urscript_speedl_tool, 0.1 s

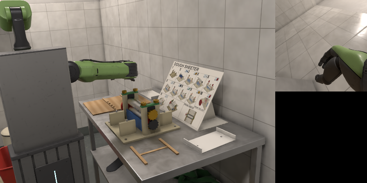R -56 414 1775, 44 73 52, 9 -61 79, 28, tips 15 25 124, 21 68 125, 4 68 125, -13 69 122. Base. Camera 533, -2 28 96, 100 6 0

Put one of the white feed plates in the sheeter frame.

speedl(in_tool([-0.105, 0.041, -0.011, 0.06, -0.17, 0.68]), a=5)
rq_move(182)
set_thumb([0.000, 0.000, 0.000])
set_index([0.000, 0.000, 0.000])
set_middle([0.000, 0.000, 0.000])
set_ring([0.000, 0.000, 0.000])
set_base([0.000, 0.000, 0.00])
